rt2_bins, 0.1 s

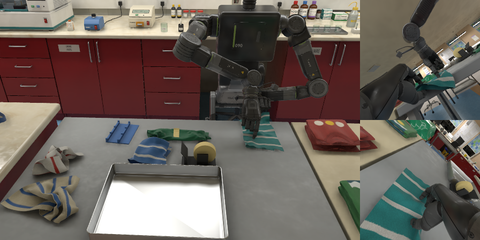R 465 -4 815, 0 0 -100, 100 0 0, 38, tips 15 10 124, 15 83 125, 6 44 73, -9 40 64, -21 39 59. L 334 47 815, 88 0 -47, -47 0 -88, 5, tips 15 -32 125, 16 -61 126, 7 -44 74, -10 -40 66, -21 -39 59. Base. Camera 1579 -262 1520, -86 -4 -51, -5 100 0

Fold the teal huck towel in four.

0 128 128 128 128 128 128 159 128 128 128 128 128 128 128 128 128 128 128 128 128 128 128 128 131 128 128 128 128 240 128 128 128 128 128 128 128 128 128 128 128 128 128 128 128 128 128 128
